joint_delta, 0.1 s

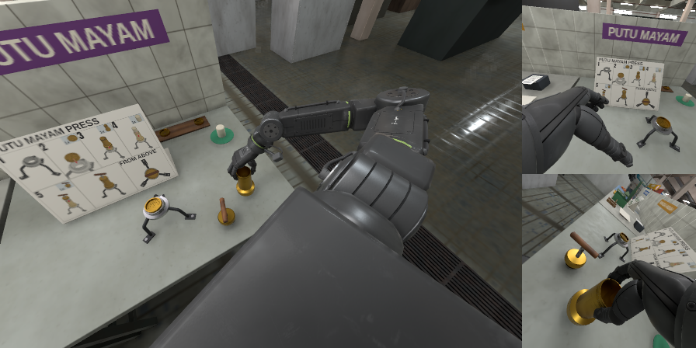R joints 5 83 -26 125 90 -43 -30, 375 -268 129, -1 1 -100, 51 86 0, 43, tips 13 14 105, 20 69 105, 5 70 105, -9 34 51, -18 33 45. L joints 22 101 -34 126 109 -20 38, 442 271 281, 6 -70 -71, -100 -9 0, 81, tips 13 10 103, 18 -89 104, 3 -90 105, -11 -90 102, -24 -88 86. Torso joints 789. Base. Camera 100 -53 628, 38 -42 -82, -74 -68 0

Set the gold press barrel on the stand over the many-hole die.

R701293463439456253477485t503535488i498483498m500482495r500501498l500501498 L501499498499503501496500 B500500500
